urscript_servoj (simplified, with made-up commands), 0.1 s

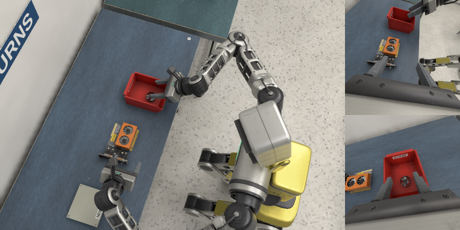R joints 73 55 -69 133 -140 86 71, 479 -183 97, 77 2 -64, 3 -100 0, 56. L joints 64 49 -43 95 -68 83 -46, 471 149 137, 3 -77 -64, -100 -4 0, 78. Torso joints 218. Base. Camera 275 449 1377, 8 -39 -92, -94 -32 6
right: servoj([1.2796, 0.9604, -1.2120, 2.3151, -2.4500, 1.4942, 1.2383])
right: rq_move(126)
left: servoj([1.1142, 0.8620, -0.7471, 1.6517, -1.1849, 1.4514, -0.8066])
left: rq_move(75)
set_torso([0.218])
set_base([0.000, 0.000, 0.0000])

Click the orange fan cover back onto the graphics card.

right: servoj([1.3779, 0.9833, -1.1692, 2.3983, -2.3197, 1.5866, 1.2616])
left: servoj([1.1170, 0.8601, -0.7476, 1.6491, -1.1849, 1.4532, -0.8058])
set_base([0.000, 0.000, -0.0001])
